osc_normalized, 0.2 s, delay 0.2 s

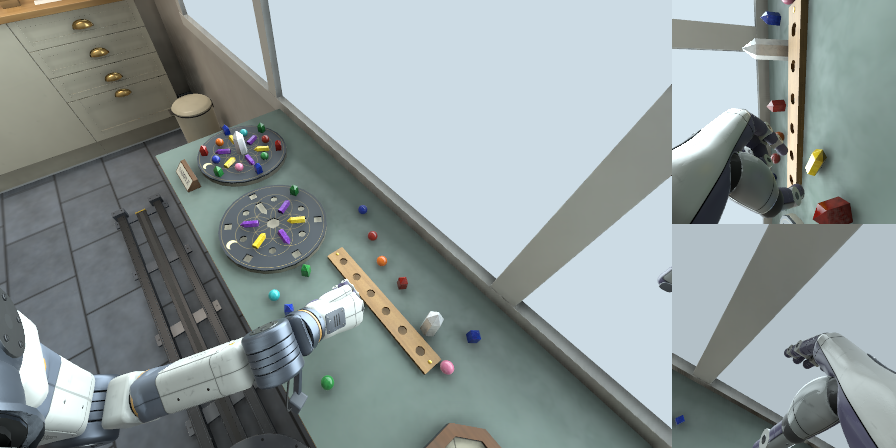R 641 -63 395, 0 0 -100, 100 0 0, 96, tips 15 -12 123, 21 106 124, 4 106 125, -13 107 122, -28 104 102. L 427 214 48, 36 61 -71, -87 48 -2, 23, tips 15 -20 124, 15 -73 125, 7 -44 74, -10 -40 66, -21 -39 60. Camera 276 11 632, 35 49 -79, 81 -59 -1

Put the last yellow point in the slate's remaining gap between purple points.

[0.000, -0.001, 0.000, 0.000, 0.000, 0.000, -1.00, 0.000, 0.000, 0.000, 0.000, 0.000, 0.000, 0.000, 0.000, 0.000, 0.000, 0.000, 0.000, 0.000, 0.000, 0.000, -0.001, 0.000, -0.009, 0.000, 0.000, 0.000, 0.51, 0.000, 0.000, 0.000, 0.000, 0.000, 0.000, 0.000, 0.000, 0.000, 0.000, 0.000, 0.000, 0.000, 0.000, 0.000]
